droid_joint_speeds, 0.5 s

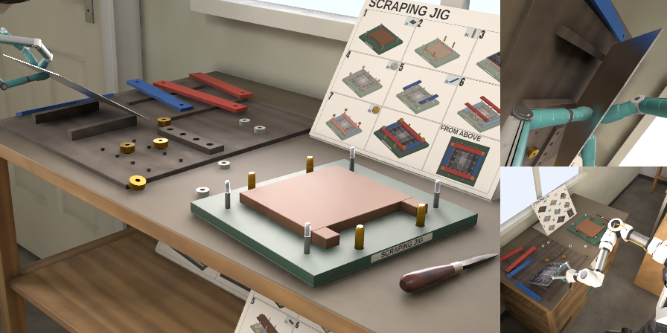R joints 91 31 -116 116 24 -88 117, 685 -98 119, 78 -22 -58, 56 -16 81, 20, tips 0 7 194, 15 15 168, -15 15 168. Torso joints 371. Base. Camera -371 -1219 508, 79 49 -36, 53 -85 0

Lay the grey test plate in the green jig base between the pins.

[0.29, 0.29, 0.14, 0.20, 0.47, 0.36, -0.69, 0.83, 0.000, 0.000, 0.000, 0.000, 0.000, 0.000, 0.000, 0.000, 0.000, 0.002, 0.000, 0.000, 0.000]
